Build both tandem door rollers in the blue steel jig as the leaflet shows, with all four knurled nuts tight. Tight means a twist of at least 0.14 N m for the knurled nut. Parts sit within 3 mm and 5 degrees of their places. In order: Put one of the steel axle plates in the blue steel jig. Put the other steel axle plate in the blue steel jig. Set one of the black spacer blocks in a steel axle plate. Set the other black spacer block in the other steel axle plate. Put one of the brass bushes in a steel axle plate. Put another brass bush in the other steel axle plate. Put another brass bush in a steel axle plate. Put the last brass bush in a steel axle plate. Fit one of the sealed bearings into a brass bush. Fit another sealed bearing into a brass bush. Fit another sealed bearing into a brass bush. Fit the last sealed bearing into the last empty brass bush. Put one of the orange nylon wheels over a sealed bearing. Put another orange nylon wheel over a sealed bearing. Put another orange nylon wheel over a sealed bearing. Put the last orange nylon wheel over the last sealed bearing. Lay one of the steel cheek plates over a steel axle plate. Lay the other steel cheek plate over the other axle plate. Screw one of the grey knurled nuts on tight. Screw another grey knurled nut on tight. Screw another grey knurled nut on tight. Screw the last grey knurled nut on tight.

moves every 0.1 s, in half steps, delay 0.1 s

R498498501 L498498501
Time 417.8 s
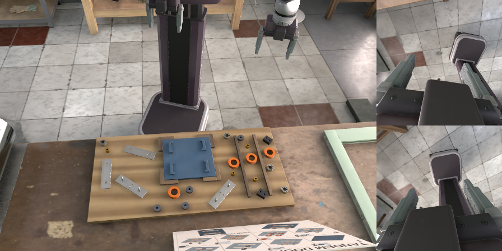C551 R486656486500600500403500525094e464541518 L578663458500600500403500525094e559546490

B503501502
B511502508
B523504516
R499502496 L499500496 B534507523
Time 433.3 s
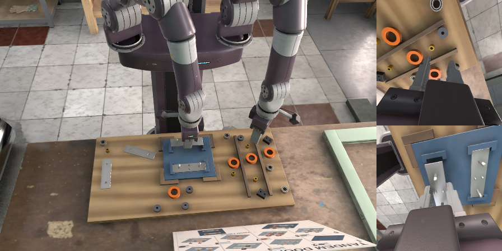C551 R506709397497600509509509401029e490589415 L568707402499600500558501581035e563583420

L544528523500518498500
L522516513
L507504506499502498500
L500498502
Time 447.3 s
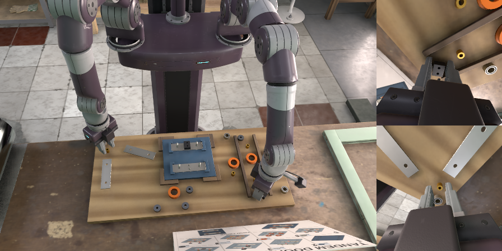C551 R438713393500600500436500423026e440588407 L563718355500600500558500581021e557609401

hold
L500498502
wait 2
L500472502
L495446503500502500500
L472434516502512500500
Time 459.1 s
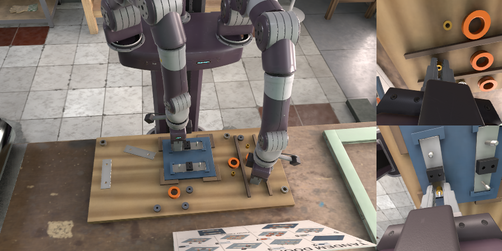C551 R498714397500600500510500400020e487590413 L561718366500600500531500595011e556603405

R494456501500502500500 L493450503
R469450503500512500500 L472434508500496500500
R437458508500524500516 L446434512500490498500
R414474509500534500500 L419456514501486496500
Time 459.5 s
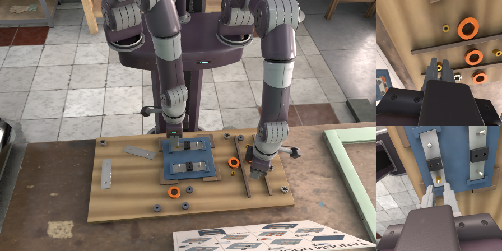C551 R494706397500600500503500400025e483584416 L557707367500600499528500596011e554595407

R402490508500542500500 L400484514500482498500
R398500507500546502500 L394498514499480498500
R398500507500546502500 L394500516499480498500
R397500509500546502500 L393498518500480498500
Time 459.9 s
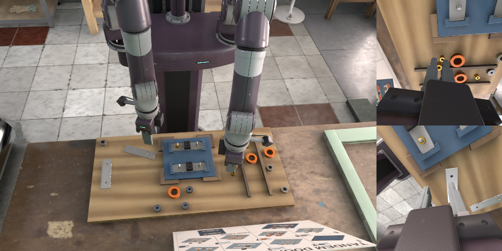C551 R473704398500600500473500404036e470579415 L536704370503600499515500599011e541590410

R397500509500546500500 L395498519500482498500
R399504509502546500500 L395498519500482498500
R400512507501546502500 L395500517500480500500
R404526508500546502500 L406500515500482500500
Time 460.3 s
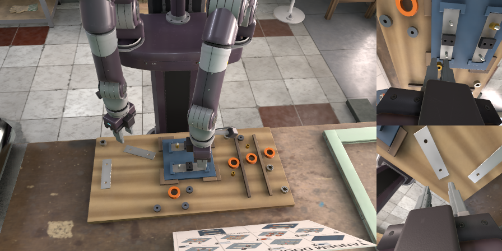C551 R451705399501600500442501419036e453579413 L514704374506600500501500600011e526591413

R414538509500544502500 L419502512500486500500
R433536505500536500500 L446514510500490500500
R456528504500526500500 L473524508
R479514501 L491520504
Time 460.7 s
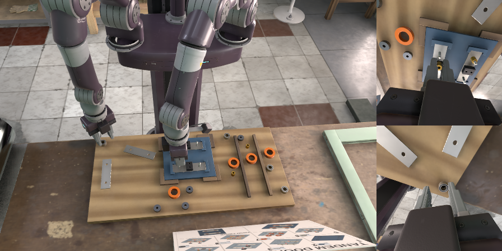C551 R434712401500600500421501439036e437585410 L499706376507600501491500600011e516594415

R494502499498504501500
hold
hold
R501498502
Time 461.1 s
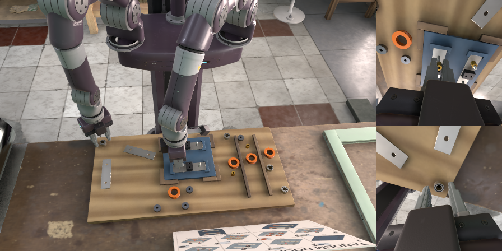C551 R432714401500600500419500442036e435587410 L498708376506600501491500600011e515596414

hold
hold
hold
R504498501 L503500503
L505500503
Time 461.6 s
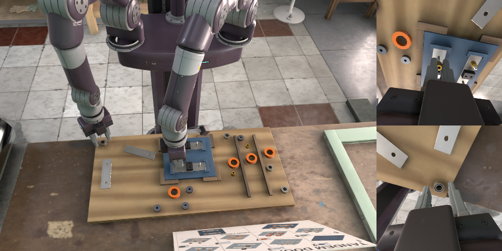C551 R432714401500600500419500442036e435587410 L498708376506600501491500600011e515596414

R504498501
hold
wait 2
L502500500
L500502500
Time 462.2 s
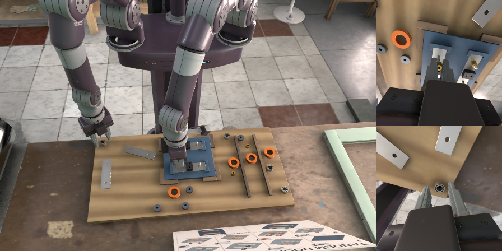C551 R433714401500600500419500442036e435587410 L498708376506600501491500600011e515596414

L500504500
L500502502
L498502501
L498506501
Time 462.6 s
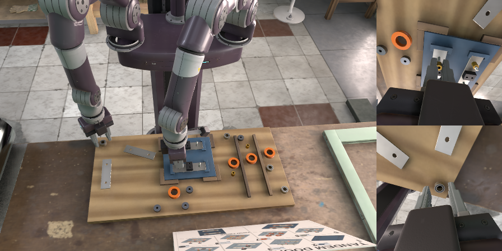C551 R433714401500600500419500442036e435587410 L498709376506600501491500600011e515597414

L500508502
L500510502
L500510502500500502500
L501508502498500508500
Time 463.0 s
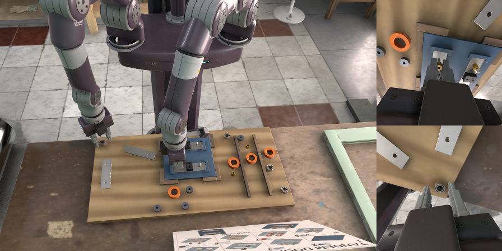C551 R433714401500600500419500442036e435587410 L498711376507600501491500600011e514599413

L503508503498500510500
L503508503498500510500
L504508501
L504508501499500504500
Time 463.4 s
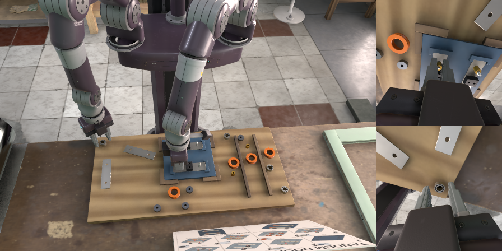C551 R433714401500600500419500442036e435587410 L498713376501600500491500600011e516599412

L501508502
hold
L501500502
hold
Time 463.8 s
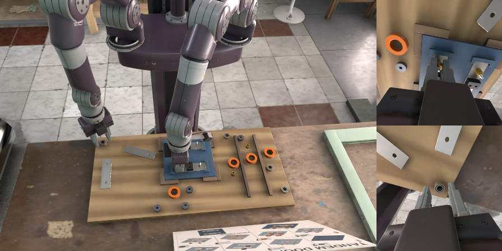C551 R433714401500600500419500442036e435587410 L498715376500600499491500600011e516600412

hold
L501500502500500500510
L501500502500500500509
hold
hold
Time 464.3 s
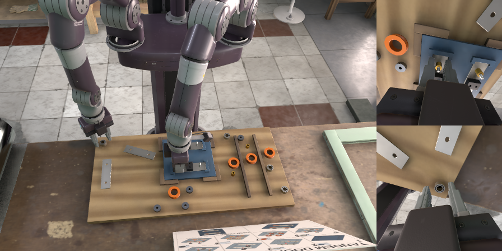C551 R433714401500600500419500442036e435587410 L498715376500600500491500600020e516600412

L501492502
L501474502
L509458504
L534452514
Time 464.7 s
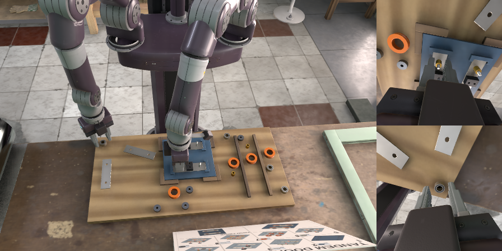C551 R433714400500600500419500442036e435587410 L498711376500600499491501600020e516598413

L560458526502498500506
L581474533502494500500
L592490536500494498500
L596498539500494498500
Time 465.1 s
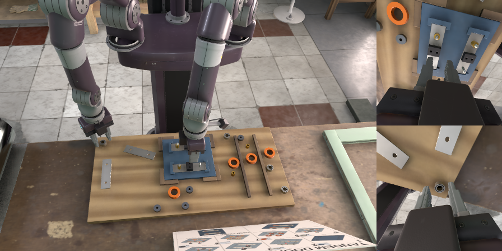C551 R433714401500600500419500442036e435587410 L512704381499600500489500599026e524589416

L595500541502494499500
L595500541500494498500
L596500539500494498500
L596506539500494498500
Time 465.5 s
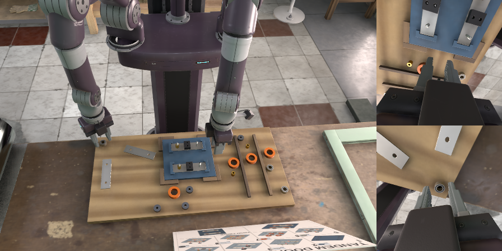C551 R433714401500600500419500442036e435587410 L532705389499600500485500599026e536584418

L594514538500494498500
L590528537500494498500
L581538533500494500500
L562538527
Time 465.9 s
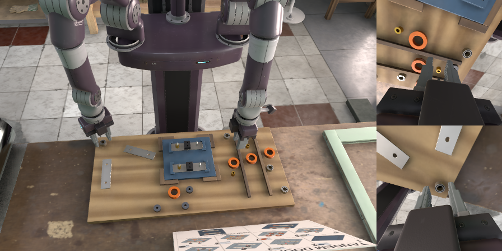C551 R433714401500600500419500442036e435587410 L552709397499600500480500598026e549584418

L541528518500498498500
R500498502 L521514509
hold
L501500502
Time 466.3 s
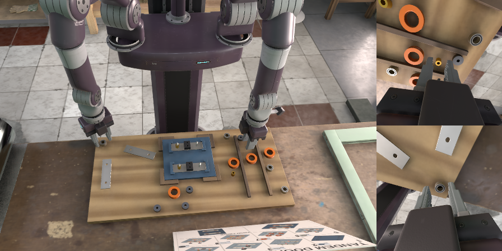C551 R433713401500600500419500442036e435587410 L559714399500600500479500598026e557589416

hold
hold
hold
hold
hold
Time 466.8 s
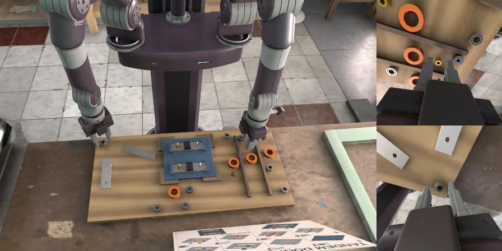C551 R433713401500600500419500442036e435587410 L559714399500600500479500598026e557589416

L500512500
L500524498
L500518500
hold
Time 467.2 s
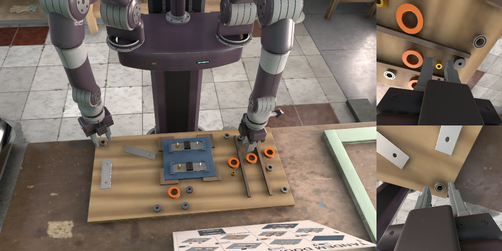C551 R433713401500600500419500442036e435587410 L559718399500600500479500598026e557592415

L500500502
hold
hold
L500498502500500500474
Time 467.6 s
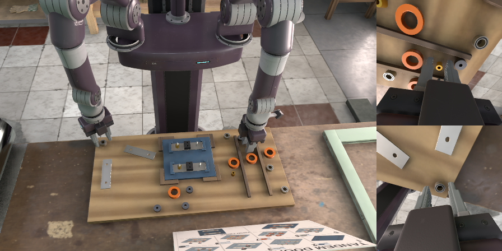C551 R433713401500600500419500442036e435587410 L559718399500600500479500598026e557593414

hold
hold
hold
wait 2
L501478502
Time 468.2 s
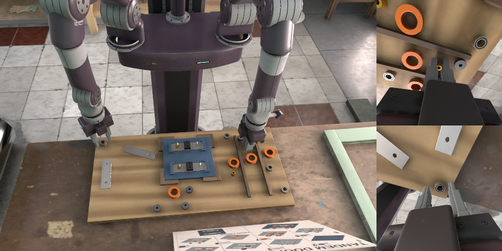C551 R433713401500600500419500442036e435587410 L559718399500600500479500598011e557593414

L498456501
L481438502
L461432501500502498500
L434452501501506496500
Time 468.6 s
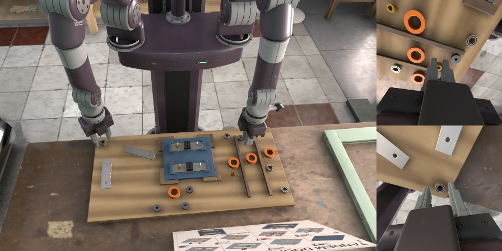C551 R433713401500600500419500442036e435587410 L556708399500600499479501598011e555585418

L412480500503508497500
L404496498502510499500
L402500498500510498500
L401502502500508498500
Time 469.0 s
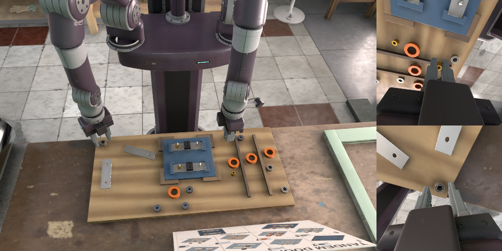C551 R433714400500600500419500442036e435587410 L538703398504600501485500599011e541580422

L403500502500508498500
L413502502500508498500
L428504502500506498500
L453516499
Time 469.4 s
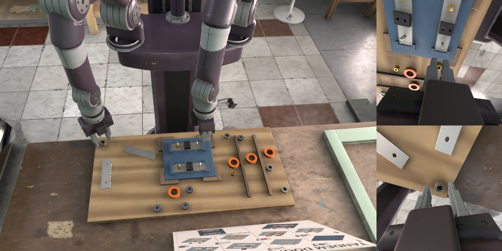C551 R433713401500600500419500442036e435587410 L518704398508600500491500600011e526582423

L475524500
L491518502
L498506501
hold
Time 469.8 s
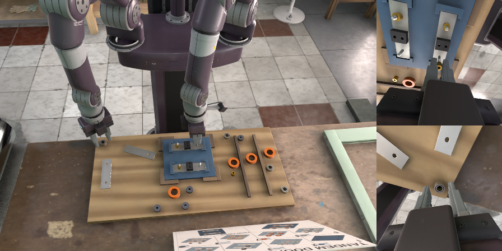C551 R433714400500600500419500442036e435587410 L513708398507600501491500600011e521586422

L501500502
hold
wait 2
L501502502
L503506503
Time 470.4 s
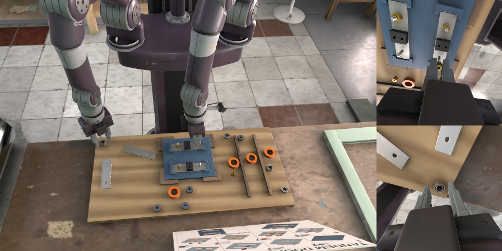C551 R433714401500600500419500442036e435587410 L513708398507600501491500600011e521586422

L502506500
L500502500
L498504501
L498508501
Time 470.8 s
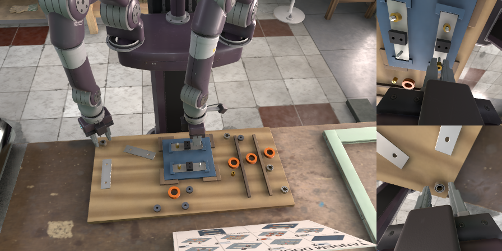C551 R433714401500600500419500442036e435587410 L513709398507600501491500600011e521587422

L500510502
L500510502500500502500
L500510502499500506500
L501508502500500510500
